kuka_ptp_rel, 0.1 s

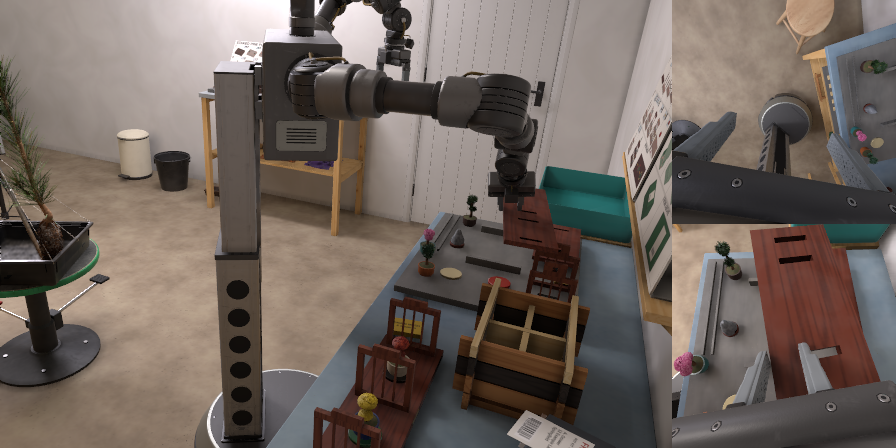R joints 95 37 -117 101 -29 -3 -99, 599 -141 211, 32 51 -80, 93 -35 14, 35. L joints 150 55 -125 136 -79 33 -166, 360 360 424, 0 0 -100, 50 -87 0, 110. Torso joints 885. Base. Camera -13 -1438 732, 11 91 -40, 99 -10 4

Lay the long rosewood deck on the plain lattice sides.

R: PTP_REL {A1 -0.11, A2 0.14, A3 -0.19, A4 -0.87, A5 0.24, A6 1.31, A7 -1.39}
R: GRIP(0.0)
L: PTP_REL {A1 -0.06, A2 -0.04, A3 -0.02, A4 -0.09, A5 0.00, A6 -0.03, A7 -0.06}
